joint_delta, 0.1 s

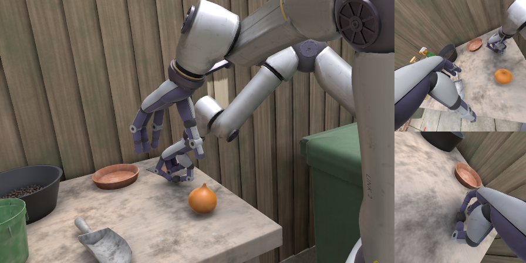R joints -21 45 100 -79 22 78, 628 -28 4, -2 1 -100, 99 17 -2, 6, tips 18 30 113, 25 72 113, 5 32 79, -11 28 70. L joints -30 -4 120 -47 48 51, 418 201 226, 0 0 -100, -100 0 0, 106, tips 17 12 136, 28 -115 137, 5 -116 138, -18 -116 134. Camera -14 672 448, 59 -75 -29, -80 -59 -9

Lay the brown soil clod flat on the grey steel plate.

R518529408613520372494t501505498i500496498m500500500r500500500
